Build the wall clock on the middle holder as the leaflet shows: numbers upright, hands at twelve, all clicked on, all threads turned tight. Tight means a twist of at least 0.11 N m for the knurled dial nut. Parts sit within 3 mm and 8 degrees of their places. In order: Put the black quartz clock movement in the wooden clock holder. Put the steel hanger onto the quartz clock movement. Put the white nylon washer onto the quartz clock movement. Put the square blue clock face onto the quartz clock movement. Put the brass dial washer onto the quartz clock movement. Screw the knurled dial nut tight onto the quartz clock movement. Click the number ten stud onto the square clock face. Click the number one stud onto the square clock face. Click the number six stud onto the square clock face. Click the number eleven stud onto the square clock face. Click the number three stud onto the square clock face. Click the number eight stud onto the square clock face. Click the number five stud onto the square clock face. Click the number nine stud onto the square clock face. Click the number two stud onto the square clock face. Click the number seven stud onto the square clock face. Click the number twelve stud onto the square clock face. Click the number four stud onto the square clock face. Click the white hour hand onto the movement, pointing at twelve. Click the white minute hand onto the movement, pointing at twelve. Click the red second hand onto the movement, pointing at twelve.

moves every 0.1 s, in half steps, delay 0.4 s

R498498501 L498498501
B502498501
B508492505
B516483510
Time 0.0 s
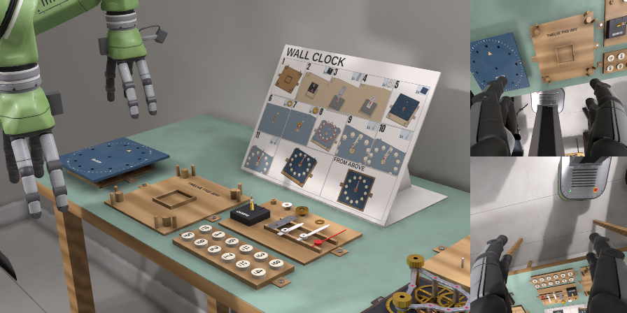C520 R422590486500600500456500590126t518426647i518574647m482574647r482426647e349553490 L442590594500600500544500410126t518574647i518426647m482426647r482574647e367546586

B525473515
B532466519
B539460523
B543455526
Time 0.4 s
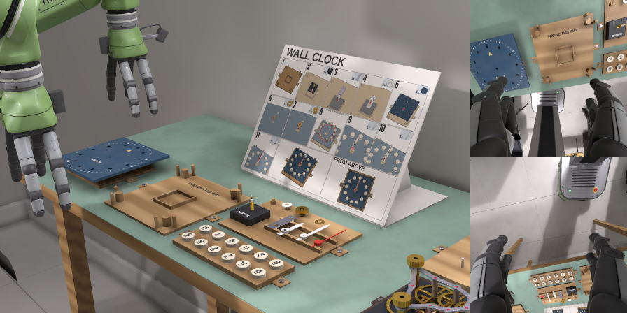C520 R424590487500600500455500589126t518426647i518574647m482574647r482426647e351553490 L443590594500600500545500411126t518574647i518426647m482426647r482574647e369546586

L500500500 B547451528
B548450529
B549451529
B547452528
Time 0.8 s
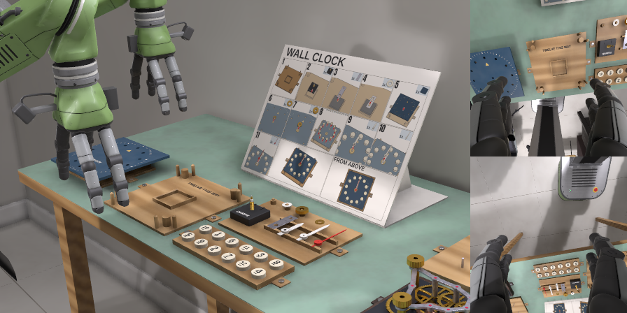C520 R445590486500600500450500587126t518426647i518574647m482574647r482426647e369553486 L459590595500600500550500413126t518574647i518426647m482426647r482574647e382546583

B544455527
B539459524
B533465520
B526472516
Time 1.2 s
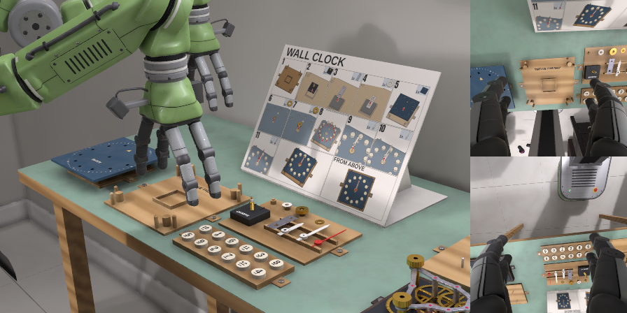C520 R476590489500600500443500582126t518426647i518574647m482574647r482426647e399553482 L480590598500600500557500418126t518574647i518426647m482426647r482574647e404546580

B519481511
B510489506
hold
hold
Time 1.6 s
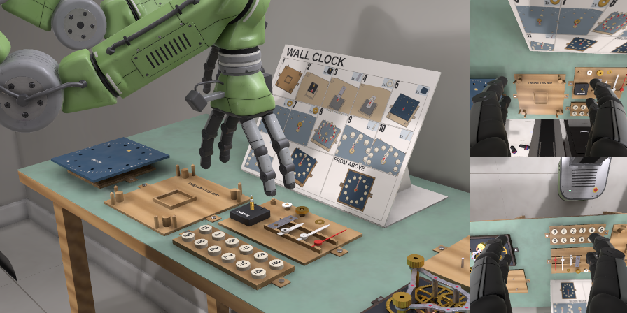C520 R499591493499600500438500578126t518426647i518574647m482574647r482426647e424553481 L497591602500600500562500422126t518574647i518426647m482426647r482574647e423546579

hold
hold
hold
hold
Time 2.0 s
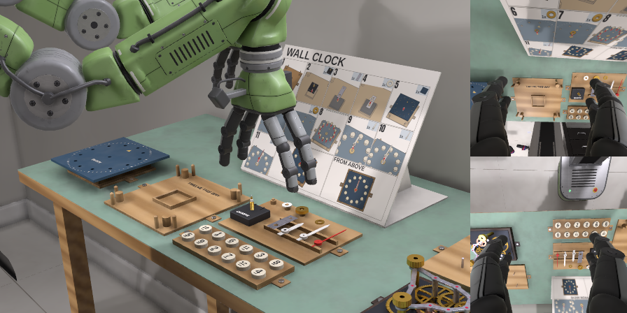C520 R504590494500600500436500577126t518426647i518574647m482574647r482426647e432552481 L500591603500600500564500423126t518574647i518426647m482426647r482574647e428546579

hold
hold
hold
hold
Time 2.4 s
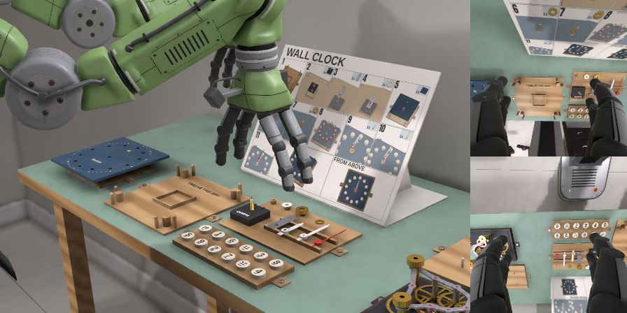C520 R504590494500600500436500577126t518426647i518574647m482574647r482426647e432553481 L499590603500600500564500423126t518574647i518426647m482426647r482574647e428546579

R494506519t500503500i500498500m500498500r500502500 L478502510500492500500t500497500i500503500m500503500r500497500
R494518543t500508500i500492500m500492500r500508500e503508502 L459510523500484500500t500492500i500509500m500509500r500491500
R494532570t500512500i500488500m500488500r500512500e504508505 L438518536500474500500t500488500i500512500m500512500r500488500
R492538587t500511500i500489500m500489500r500511500e509516508 L423520546500466500500t500489500i500511500m500511500r500489500
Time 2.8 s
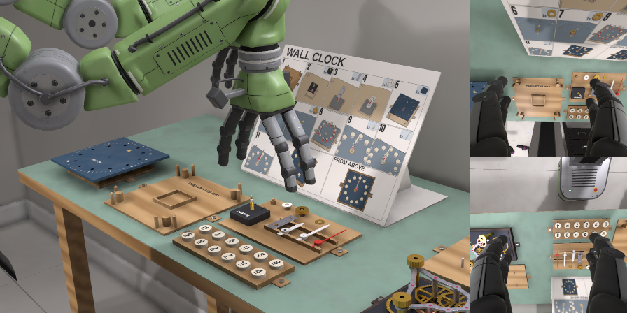C520 R504590494500600500436500577126t518426647i518574647m482574647r482426647e432553481 L500590603500600500564500423126t518574647i518426647m482426647r482574647e428546578

R488544597t500508500i500489500m500489500r500511500e516528512 L411524551500462500500t500492500i500511500m500511500r500489500
R487544599t500506500i500489500m500489500r500511500e522530517 L409524550500462500500t500494500i500511500m500511500r500489500
R489544600t500504500i500489500m500489500r500511500 L409522550500462500500t500495500i500511500m500511500r500489500
R489544600t500505500i500489500m500489500r500511500 L411522551499460502500t500495500i500504500m500504500r500496500
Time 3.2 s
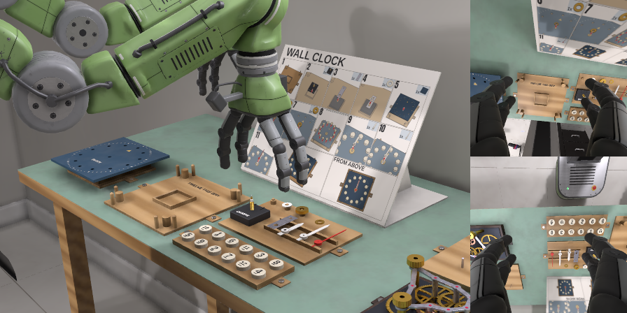C520 R503595504499600500436500577112t518436647i518564647m482564647r482436647e433554482 L491593608500600500573500432112t518564647i518436647m482436647r482564647e423550580

R491544601t500507500i500490500m500490500r500510500 L411524551499460502500t500493500i500504500m500504500r500496500
R491544601t500508500i500496500m500496500r500504500 L411524551501460503500t500496500i500501500m500501500r500499500
R490546602t500509500i500496500m500496500r500504500 L411524551501462503500t500491501i500520499m500520499r500479499
R489544600503502499500t500499500i500499500m500499500r500501500 L412522549500462500500t500501500i500501500m500501500r500499500
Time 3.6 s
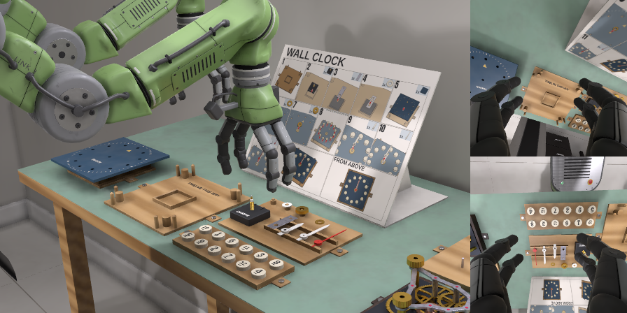C520 R501604524500600499436500577091t518444647i518551647m482551647r482449647e437559485 L473598619501600500589499455091t518556647i518449647m482449647r482551647e411560582

R490544591t500509499i500479497m500479497r500521497 L412524549500462500500t500499500i500502500m500502500r500498500
R492542578t500499500i500499500m500499500r500501500 L412524549500462500500t500500499i500492500m500492500r500508500
R495540550t500504500i500502500m500502500r500498500 L411522551501462503500
R496536523t500502500i500508501m500508501r500492501 L410522548501460503500
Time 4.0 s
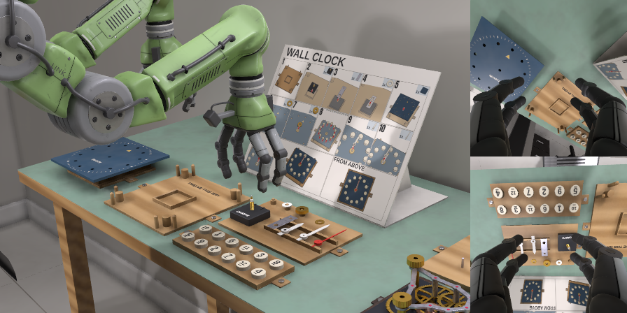C520 R500614545499600499436500577075t518453647i518545647m482545647r482455647e443563493 L455603629500600500598500481075t518548647i518458647m482458647r482542647e400565583

R497528505t500502500i500504500m500504500r500495500 L412522549502460501500
R500518500i500502500m500502500r500498500 L413524547502462501500
R499510497501500498500 L412522549502462501500
R500506496 L412522549500462500500
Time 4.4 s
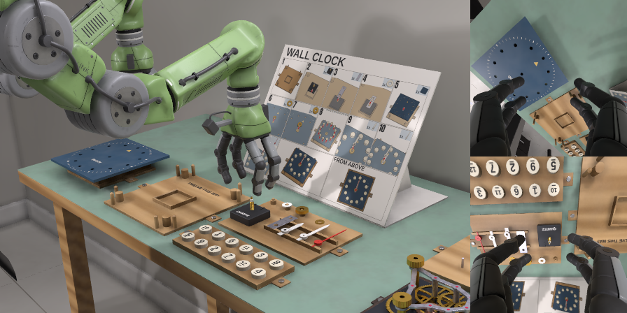C520 R498623559500600499437500578069t518455647i518540647m482540647r482460647e447564501 L437608640500600500600500509079t518548647i518453647m482453647r482547647e390569584

R499502497 L412522549500462500500
L416522546502462501500
L430518538501468503500
L446514529502476501500
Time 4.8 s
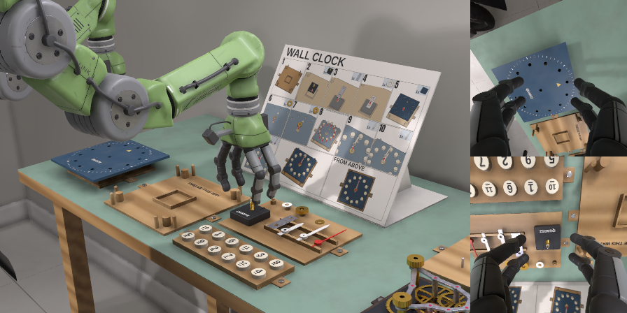C520 R498627559500600500437500578070t518457647i518543647m482543647r482457647e447566501 L419613650500600500593500536080t518548647i518452647m482452647r482547647e383571585

L464506519502484501500
L476504509502490501500
L486502504502494501500
L492502502500496500500
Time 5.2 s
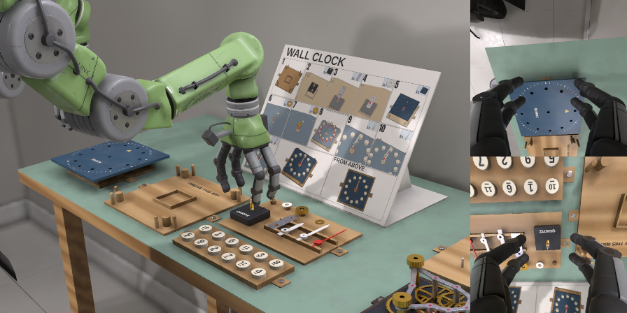C520 R498627559500600500437500578070t518457647i518543647m482543647r482457647e447566501 L403617659500600499582500558080t518548647i518452647m482452647r482547647e378571588

L495498501
hold
hold
hold
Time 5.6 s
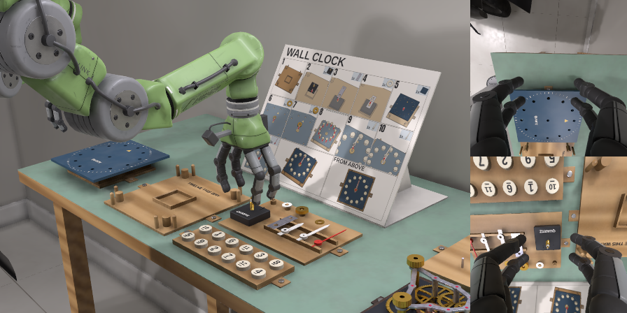C520 R498627559500600500437500578070t518457647i518543647m482543647r482457647e447566501 L398619662500600500577500564080t518548647i518452647m482452647r482547647e376570589

hold
hold
L500498496
R500498496
L500496496
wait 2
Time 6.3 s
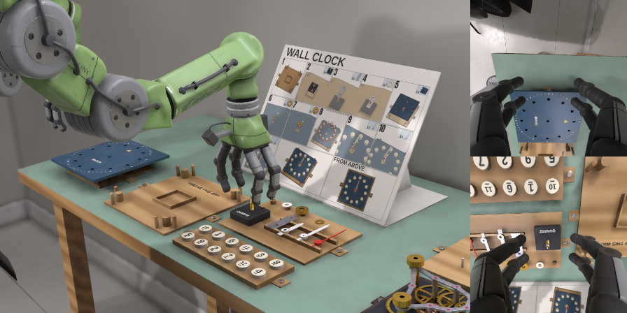C520 R498627559500600500437500578070t518457647i518543647m482543647r482457647e447566501 L398619662500600500577500564080t518548647i518452647m482452647r482547647e376570590

hold
R499518497
R502536497500498500500
R502546497
R502540497502498501500
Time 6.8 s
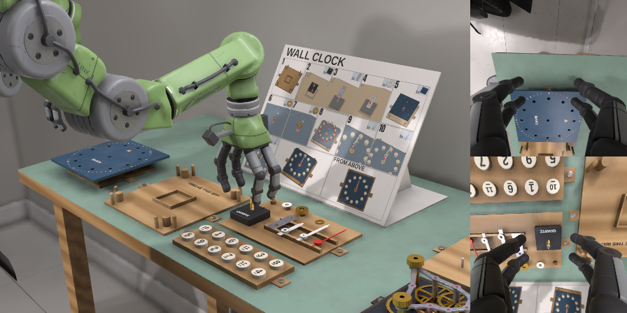C520 R498627559500600500437500578070t518457647i518543647m482543647r482457647e447566501 L398618662500600500577500564080t518548647i518452647m482452647r482547647e376570589

R499528497502498501500
R499514497
R499506497
hold
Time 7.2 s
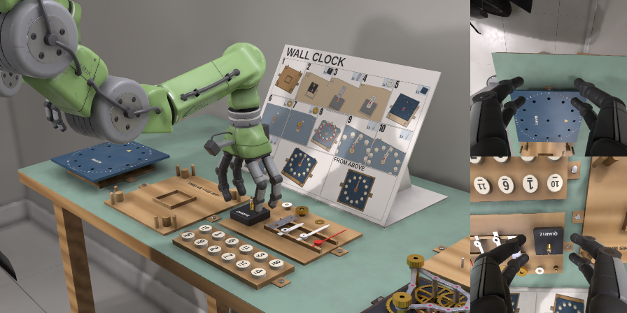C520 R499633559500600499436501577070t518457647i518543647m482543647r482457647e447567501 L398618662500600500577500564080t518548647i518452647m482452647r482547647e376570589

hold
R499498497
Rt500503500i500497500m500497500r500503500
Rt500508500i500492500m500492500r500508500
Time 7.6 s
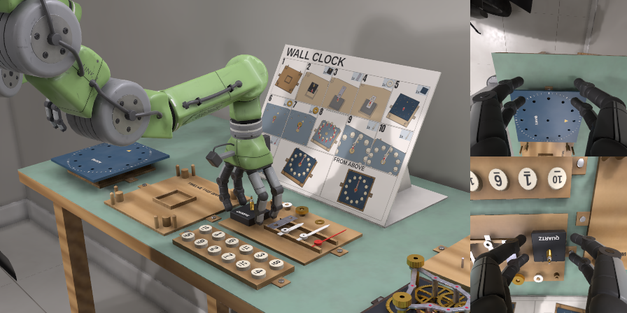C520 R499637559500600500436500577070t518457647i518543647m482543647r482457647e448567501 L398618662500600500577500564080t518548647i518452647m482452647r482547647e376570589

Rt500502500i500497500m500497500r500503500
Rt500510499i500485498m500485498r500515498
Rt500504500i500497500m500497500r500503500
Rt500505500i500496500m500496500r500504500
Rt500506499i500491499m500490499r500510499
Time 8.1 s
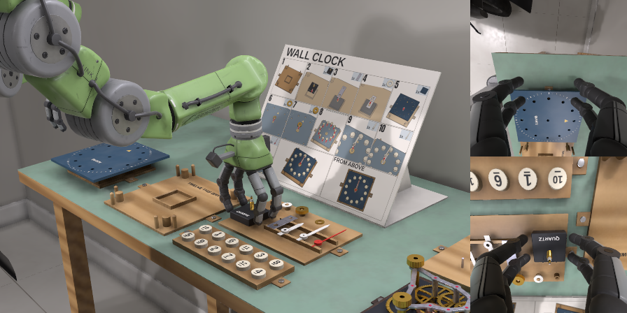C520 R499637559500600500436500577061t518461647i518539647m482539647r482461647e448567501 L398618662500600500577500564080t518548647i518452647m482452647r482547647e376570589

Rt500515496i500476494m500476494r500524494
Rt500523493i500465488m500465488r500535488
Ri500467488m500467488r500533488
R499496497t500519495i500471491m500470491r500530491
R499488497t500517495i500474492m500474492r500526492
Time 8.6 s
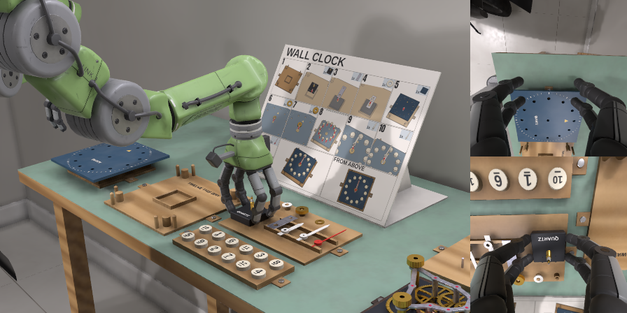C520 R499637559500600500436500577051t518466647i518533647m482533647r482466647e448567501 L398618662500600500577500564080t518548647i518452647m482452647r482547647e376570589

R498476499t500515496i500476493m500476493r500524493
R489464507i500477494m500477494r500523494
R474456517t500515497i500478494
R449468533i500477493m500476493r500525493
R427486548t500516496i500476493
R414496557
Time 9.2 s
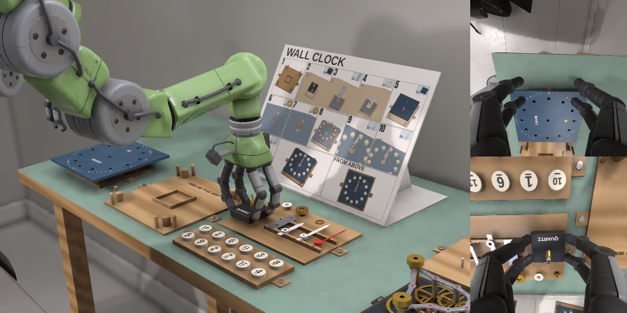C520 R499635559500600500436500577050t518466646i518533646m482533646r482467646e447567501 L398618662500600500577500564080t518548647i518452647m482452647r482547647e376570589

R411498560
R411500560
R412500558
R420500551
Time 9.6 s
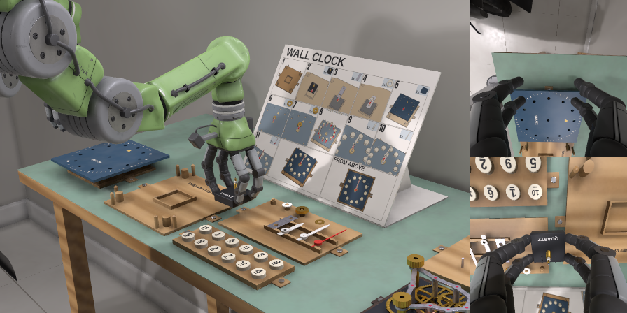C520 R489629565500600500436500577050t518466646i518532646m482533646r482467646e444567502 L398618662500600500577500564080t518548647i518452647m482452647r482547647e376570589

R430500545
R454510529
R476516514
R492518502
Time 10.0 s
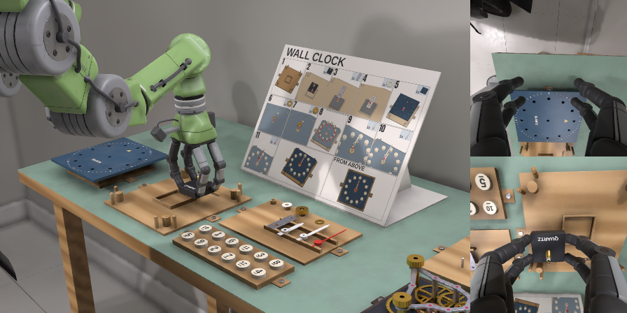C520 R471629578500600499436501577050t518466646i518532646m482533646r482467646e440567507 L398618662500600500577500564080t518548647i518452647m482452647r482547647e376570589

R497514498
R500510496
R499506497
hold
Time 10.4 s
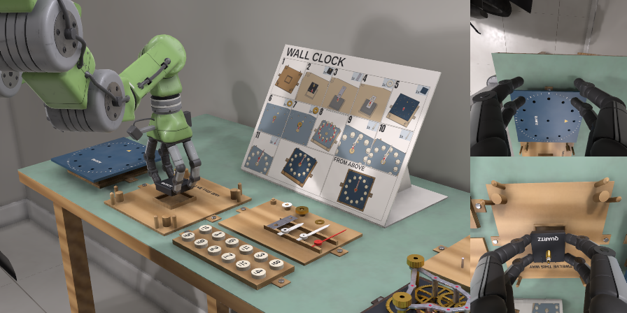C520 R460632585500600500436500577050t518466646i518532646m482533646r482467646e438566511 L398618662500600500577500564080t518548647i518452647m482452647r482547647e376570589

hold
hold
hold
R499500497500502500500
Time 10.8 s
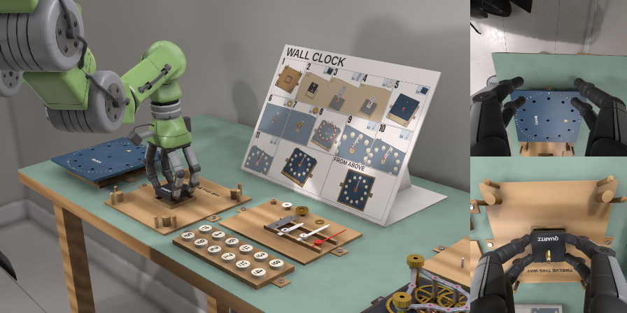C520 R460634585500600500436500577050t518466646i518532646m482533646r482467646e438567511 L398618662500600500577500564080t518548647i518452647m482452647r482547647e376570589

R497502498
R497506498
R499508497
R499508497
R499506497
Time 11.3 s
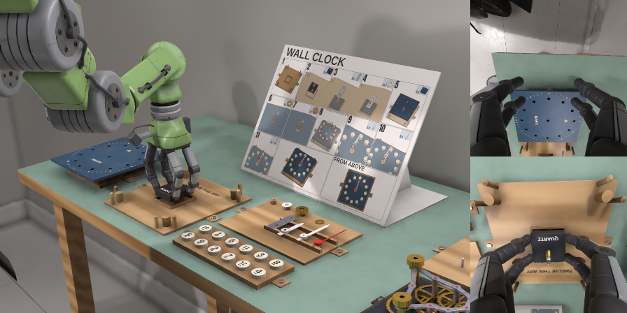C520 R460634585500600500436500577050t518466646i518532646m482533646r482467646e438567511 L398618662500600500577500564080t518548647i518452647m482452647r482547647e376570589

R499506497
R500508496i500476493m500475493r500526493
Rt500518496i500474493m500474493r500528492
Ri500474492m500473492
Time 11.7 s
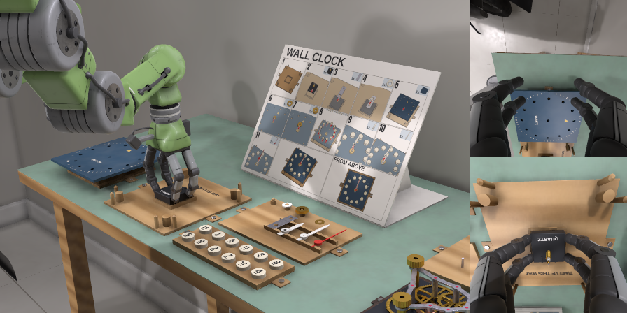C520 R460635585500600500436500577050t518466646i518532646m482533646r482467646e438567511 L398618662500600500577500564080t518548647i518452647m482452647r482547647e376570589

hold
Rm500474492r500527492
Rt500517496i500477494m500477494r500523494
Rt500508500i500483497m500483497r500518497
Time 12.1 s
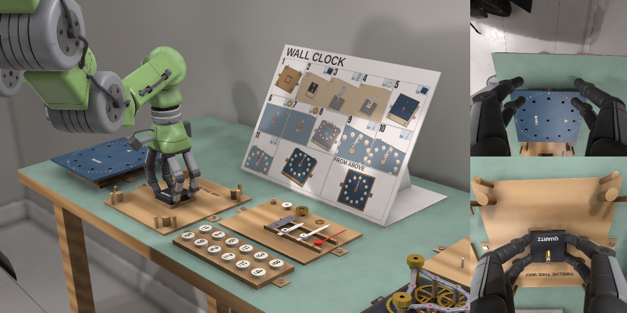C520 R460636585500600500437500577050t518466646i518532646m482532646r482467646e438567511 L398618662500600500577500564080t518548647i518452647m482452647r482547647e376570589

Rt500492504i500504504m500504504r500498503
Rt500475504i500528504m500528504r500476504
Rt500464500i500538501m500538501r500467501
Rt500470497r500465497
Ri500520496m500520496
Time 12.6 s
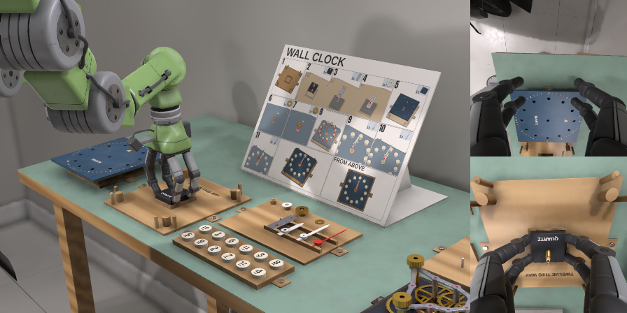C520 R460636585500600500437500577052t518465648i518533647m482533647r482465647e438567511 L398618662500600500577500564080t518548647i518452647m482452647r482547647e376570589

Rt500493498i500509497m500509497
Rr500496499
Rt500497499
R499496497t500505500i500498500m500498500r500503500
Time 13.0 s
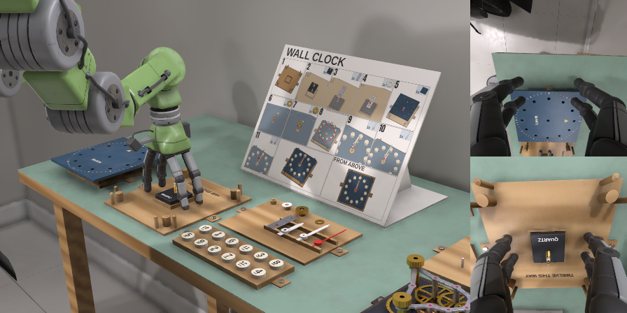C520 R460637585500600500436500577121t518430648i518568649m482568649r482433648e438567511 L398618662500600500577500564080t518548647i518452647m482452647r482547647e376570589

R499486497t500513500i500492500m500492500r500509500
R499472497i500489500m500488500r500512500
R502454497t500510499i500490499m500490499r500511499
R506444494t500506499i500490499m500490499r500511499
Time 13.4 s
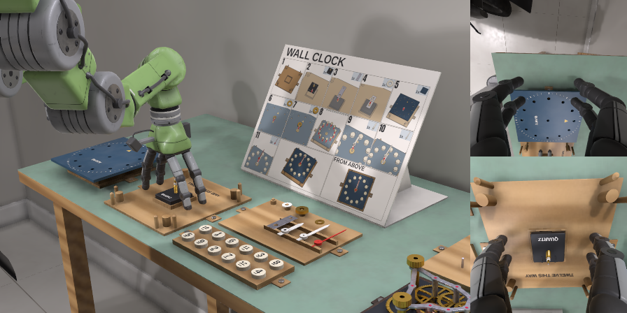C520 R460637585500600500436500577126t518426647i518574647m482574647r482426647e438567511 L398618662500600500577500564080t518548647i518452647m482452647r482547647e376570589

R525450480t500505500i500489500m500489500r500512500
R548464468t500505500i500488500m500488500r500513500
R561480457t500505500i500488500m500488500r500513498
R567492455t500506500i500489497m500488497r500512494
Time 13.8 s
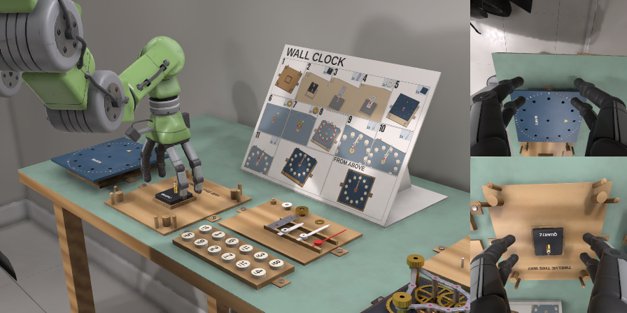C520 R460630585500600500436500577105t518440647i518562647m482561647r482440647e438566511 L398618662500600500577500564080t518548647i518452647m482452647r482547647e376570589

R568498454t500507500i500488492m500488492r500513488
R567498455t500508500i500487486m500487486r500513486
R565500454t500509497i500488487m500488487r500511490
R565500454t500510493i500489491m500490491r500510495
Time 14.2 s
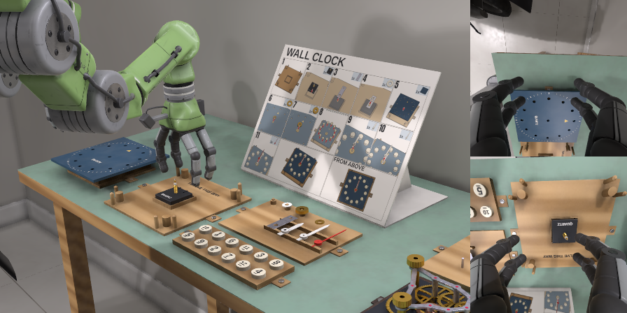C520 R470624579499600500436500577085t518447646i518548647m482548647r482455645e440566508 L398618662500600500577500564080t518548647i518452647m482452647r482547647e376570589

R566498453t500509489i500490496m500490496r500510498
R565498454t500512487i500490499m500491499
R565498454t500511491i500495500m500495500
R567500455t500509495i500495500m500495500r500505500
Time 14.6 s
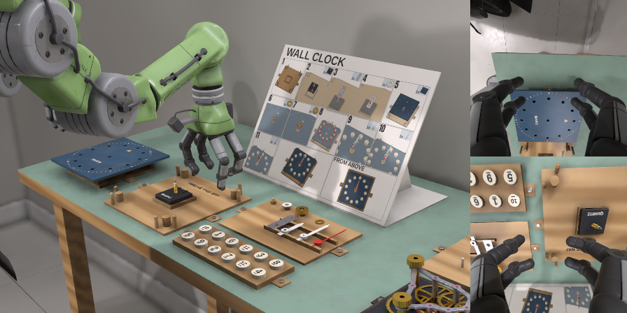C520 R484624570499600500436499577059t518457645i518532633m482531633r482470631e443566504 L398618662500600500577500564080t518548647i518452647m482452647r482547647e376570589

R567500455t500506498i500495500m500495500
R565502454t500505499
R564508456t500506500
R558518459t500506500
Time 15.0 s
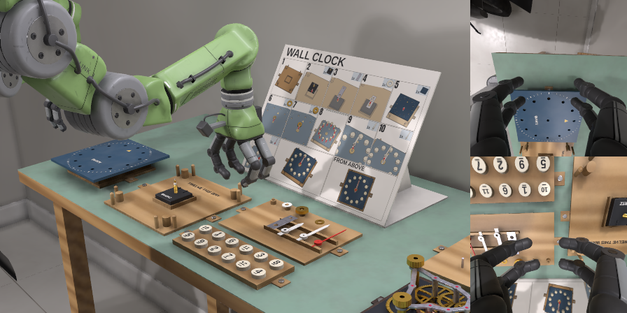C520 R499623560499600500436499577034t518472631i518522631m482522631r482479630e448565502 L398618662500600500577500564080t518548647i518452647m482452647r482547647e376570589

R540534470t500505500
R521544484t500501499i500497499m500497499r500503499
R506540494t500504498i500491496m500491496r500509496
R499530497t500501500i500501500m500501500r500499500
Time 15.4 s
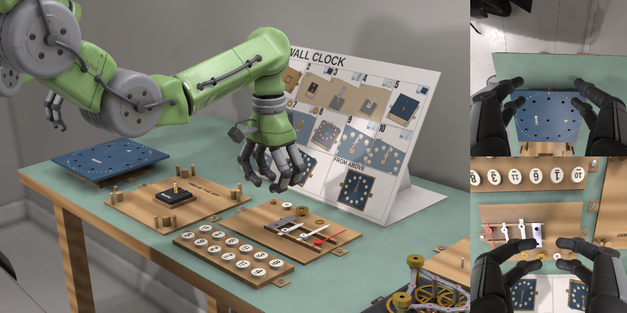C520 R511625552499600500436499577024t518478631i518518631m482518631r482482630e452564501 L398618662500600500577500564080t518548647i518452647m482452647r482547647e376570589

R499520497i500503501m500502501r500497501
R499516497501500498500m500505502
R499510497
R499508497
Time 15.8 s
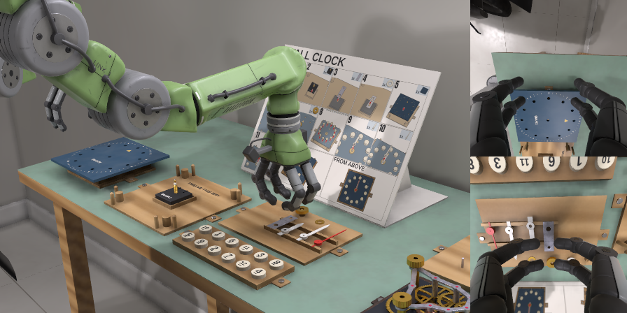C520 R515633550499600500436500577015t518482629i518513629m482514629r482487629e455565501 L398618662500600500577500564080t518548647i518452647m482452647r482547647e376570589

R498504499
R498504499
hold
hold
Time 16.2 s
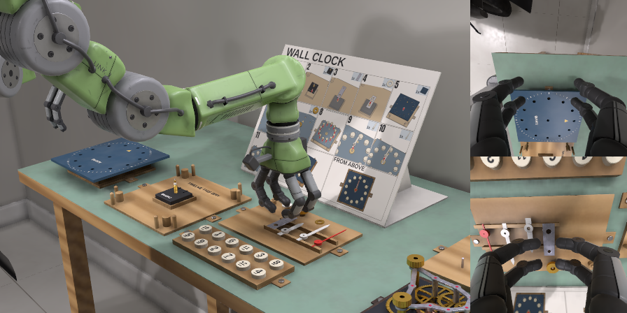C520 R515636549500600500436500577020t518482630i518518631m482518630r482482630e455566501 L398618662500600500577500564080t518548647i518452647m482452647r482547647e376570589

hold
R499510497
R499520497
R499520497
R498512499
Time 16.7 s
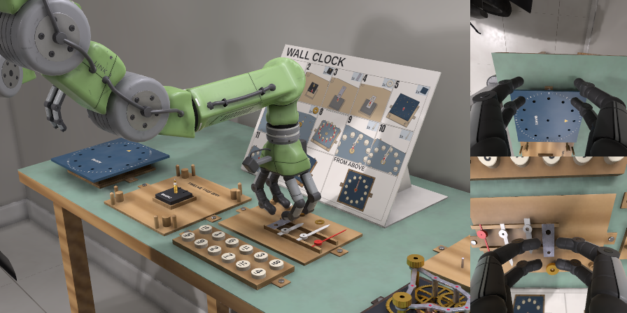C520 R515637550500600500436500577020t518482630i518518631m482518631r482482630e455566501 L398618662500600500577500564080t518548647i518452647m482452647r482547647e376570589

R498506499
hold
hold
R499498497
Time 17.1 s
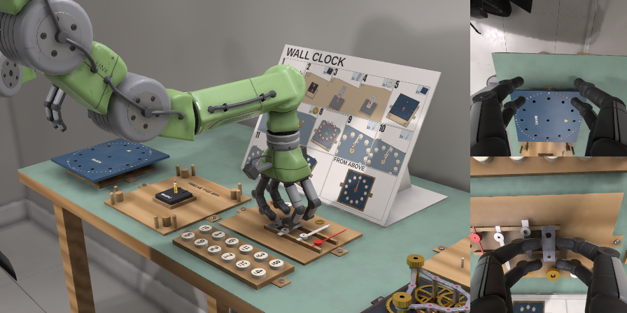C520 R515640550500600500436500577020t518482630i518518631m482518631r482482630e455566502 L398618662500600500577500564080t518548647i518452647m482452647r482547647e376570589

Rt500504500i500497500m500497500r500502500
Rt500506500i500495500m500495500r500505500
Ri500495500
Rt500504500i500495500m500495500r500505500
Rt500499499i500498499m500498499r500501499
Rt500501498i500495497m500495497r500504497
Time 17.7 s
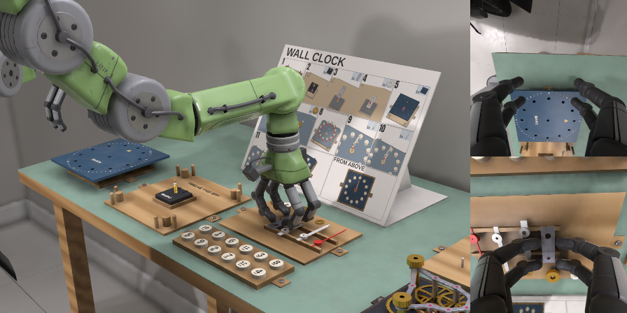C520 R515641550500600500436500577019t518482630i518518631m482518631r482482630e455566502 L398618662500600500577500564080t518548647i518452647m482452647r482547647e376570589

R499498497t500502497i500494496m500495496r500505496
R501488498i500495497m500495497r500506497
R498474499
R496452500m500496498
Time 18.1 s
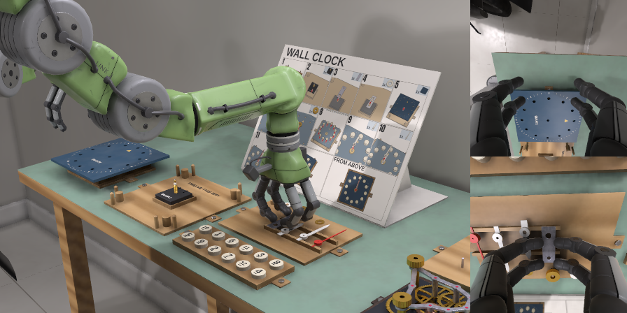C520 R515641550500600500436500577013t518485631i518515631m482514631r482485631e455566502 L398618662500600500577500564080t518548647i518452647m482452647r482547647e376570589

R489438507
R463446529500502500500
R435466553
R418484566
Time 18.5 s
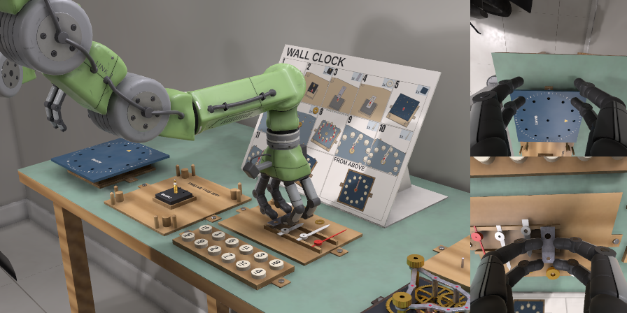C520 R515639550500600500436500577013t518485630i518514630m482514630r482484630e455566501 L398618662500600500577500564080t518548647i518452647m482452647r482547647e376570589

R415494569
R416498570
R416498570
R415500569
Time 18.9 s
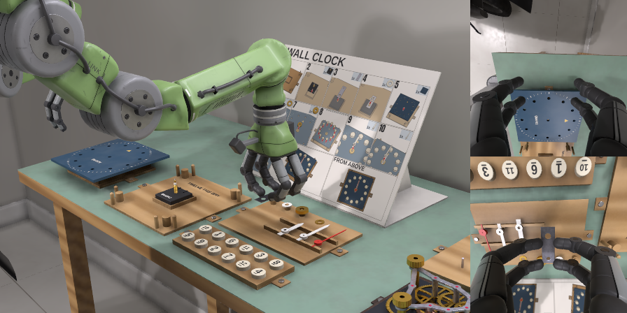C520 R508629555501600500437500578013t518485630i518514630m482514630r482484630e452566502 L398618662500600500577500564080t518548647i518452647m482452647r482547647e376570589

R416500567
R421498566
R426498561
R440498549502502501500
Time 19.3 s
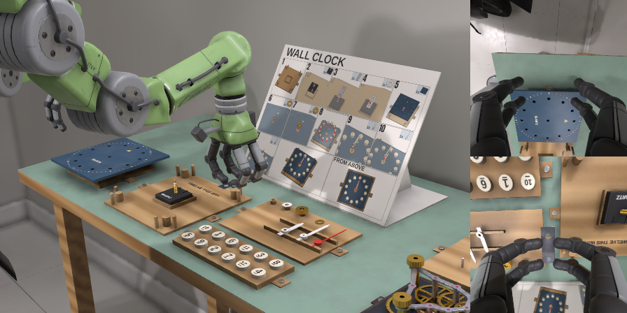C520 R491628570501600500437501578013t518485630i518514630m482514630r482484630e447566506 L398618662500600500577500564080t518548647i518452647m482452647r482547647e376570589

R454498536
R469500522
R479500513
R488506505
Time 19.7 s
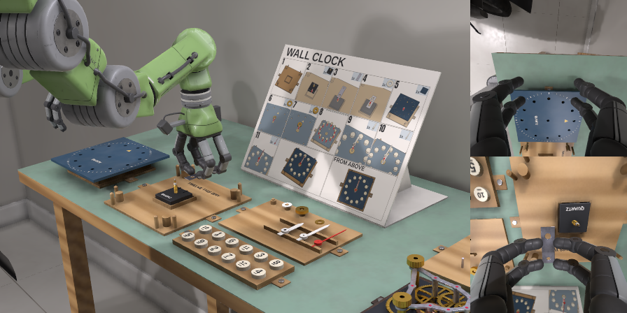C520 R474628584501600499437501578013t518485630i518514630m482514630r482484630e443565513 L398618662500600500577500564080t518548647i518452647m482452647r482547647e376570589

R496508502
hold
R501504498
hold
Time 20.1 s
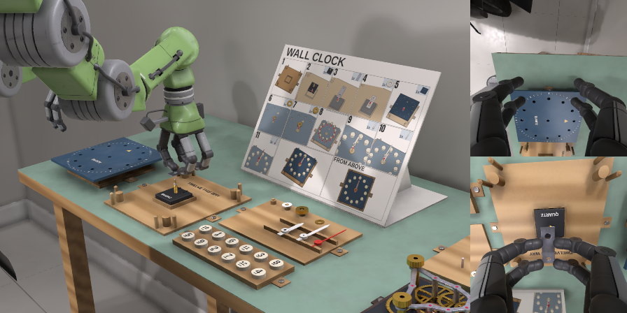C520 R467628590500600500438501578013t518485630i518514630m482514630r482484630e442564517 L398618662500600500577500564080t518548647i518452647m482452647r482547647e376570589

hold
hold
R500504496500498500500
R500510496500496500500
